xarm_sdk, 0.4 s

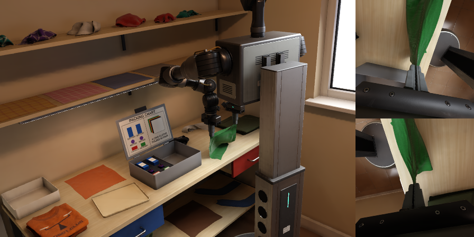R 401 -149 945, 1 1 -100, 97 25 1, 2. L 356 59 937, 1 0 -100, -97 -24 0, 2. Base. Camera -1119 1071 1746, 82 -44 -36, -50 -86 -7
right.set_servo_cartesian([401.3, -149.4, 944.8, 179.4, -0.2, 104.3])
right.set_gripper_position(13)
left.set_servo_cartesian([355.8, 59.0, 937.2, -179.7, -0.3, -76.3])
left.set_gripper_position(16)
base.move(0.0, 0.0, 0.0)

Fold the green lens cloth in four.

right.set_servo_cartesian([348.9, -162.5, 994.7, 180.0, 0.1, 103.8])
right.set_gripper_position(0)
left.set_servo_cartesian([301.2, 45.3, 992.8, -180.0, -0.1, -76.3])
